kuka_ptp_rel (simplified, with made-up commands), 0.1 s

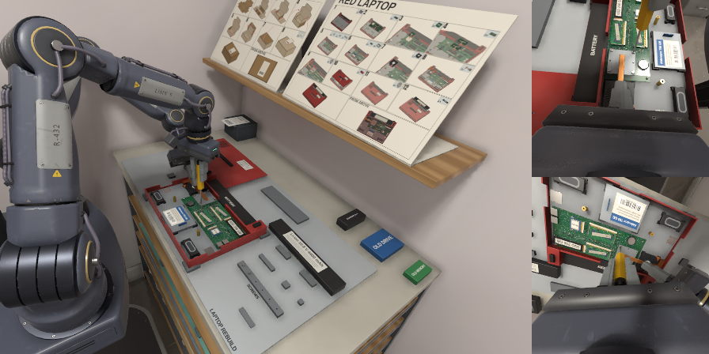R joints -72 53 -58 92 27 66 167, 423 23 139, 0 0 -100, -41 91 0, 16. L joints 41 45 42 106 -5 41 -93, 449 113 49, 0 -71 -70, -100 -1 0, 0. Torso joints 458. Base. Camera 134 -632 620, 53 64 -55, 81 -58 10

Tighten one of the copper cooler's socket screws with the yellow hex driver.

R: PTP_REL {A1 0.81, A2 -1.06, A3 1.56, A4 -0.25, A5 -1.75, A6 0.04, A7 -5.47}
R: GRIP(0.1)
